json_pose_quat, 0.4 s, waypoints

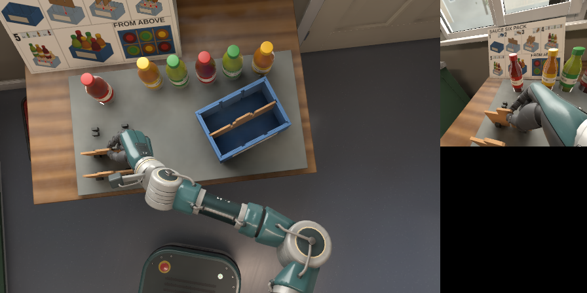R 511 223 108, -14 68 -72, 98 19 -1, 0, tips 15 37 125, 16 54 126, 6 43 74, -10 40 66, -22 39 59. Base. Camera 451 -65 1155, 10 2 -99, 16 -99 0
{"arm": {"position": [0.511, 0.223, 0.108], "rotation": [0.291, -0.590, -0.715, -0.237], "gripper": 0.000, "thumb": [0.015, 0.037, 0.125], "index": [0.016, 0.054, 0.126], "middle": [0.006, 0.043, 0.074], "ring": [-0.010, 0.040, 0.066], "little": [-0.022, 0.039, 0.059]}, "base": [0.000, 0.000, 0.000]}

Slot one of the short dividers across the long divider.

{"arm": {"position": [0.512, 0.223, 0.126], "rotation": [0.291, -0.590, -0.715, -0.236], "thumb": [0.015, 0.045, 0.123], "index": [0.018, 0.045, 0.124], "middle": [0.006, 0.043, 0.070], "ring": [-0.010, 0.040, 0.061], "little": [-0.021, 0.039, 0.056]}}
